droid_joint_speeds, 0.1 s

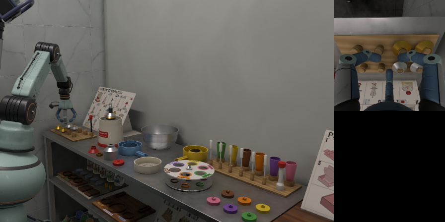R joints -45 37 84 -9 52 -8, 380 406 79, 0 -1 -100, 52 86 -1, 40, tips 0 -28 132, 24 14 133, -24 14 132. Torso joints 214. Base. Camera -517 -1433 567, 68 71 -20, 72 -69 1

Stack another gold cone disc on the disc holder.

[-0.13, 0.23, -0.22, -0.01, 0.02, 0.08, 0.72, 0.000, 0.000, 0.000, 0.000, 0.000, 0.000, 0.000, 0.000, 0.000, 0.000, 0.000, 0.000, 0.00]
